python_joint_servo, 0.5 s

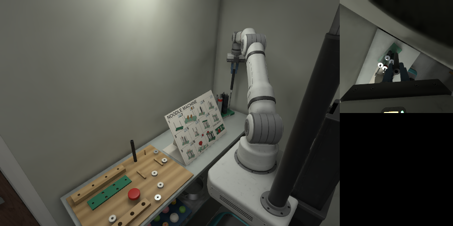R joints 53 51 51 0 78 4, 489 -559 332, 1 0 -100, -83 -55 0, 17. Torso joints 597. Base. Camera -122 649 810, 62 -59 -53, -71 -71 -4
arm.servo_j([0.917, 0.884, 0.887, 0.002, 1.364, 0.066])
arm.gripper.move(0.017)
torso.move(0.597)
base.move(0.000, 0.000, 0.000)

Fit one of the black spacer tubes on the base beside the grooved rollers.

arm.servo_j([0.907, 0.892, 0.905, -0.015, 1.341, 0.079])
arm.gripper.move(0.000)
